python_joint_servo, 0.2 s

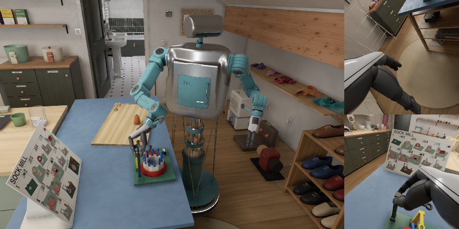R joints 59 10 -60 71 4 -85 120, 651 -107 172, 46 24 -85, 48 -88 1, 1, tips 16 34 124, 16 55 126, 7 45 63. L joints -45 14 34 144 39 -73 -4, 192 366 89, -14 -3 -99, -99 -5 14, 96, tips 15 12 123, 21 -106 124, 4 -106 125. Torso joints 392. Base. Camera 1375 311 794, -84 -30 -45, -34 94 1
right.servo_j([1.037, 0.169, -1.054, 1.238, 0.070, -1.480, 2.103])
right.gripper.move(0.001)
right.move_thumb(0.016, 0.034, 0.124)
right.move_index(0.016, 0.055, 0.126)
right.move_middle(0.007, 0.045, 0.063)
left.servo_j([-0.787, 0.249, 0.601, 2.508, 0.672, -1.271, -0.075])
left.gripper.move(0.096)
left.move_thumb(0.015, 0.012, 0.123)
left.move_index(0.021, -0.106, 0.124)
left.move_middle(0.004, -0.106, 0.125)
torso.move(0.392)
base.move(0.000, 0.000, 0.000)

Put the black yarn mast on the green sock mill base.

right.servo_j([1.029, 0.166, -1.057, 1.226, 0.063, -1.466, 2.108])
right.gripper.move(0.000)
right.move_thumb(0.019, 0.052, 0.118)
right.move_index(0.019, 0.038, 0.118)
right.move_middle(0.007, 0.045, 0.062)
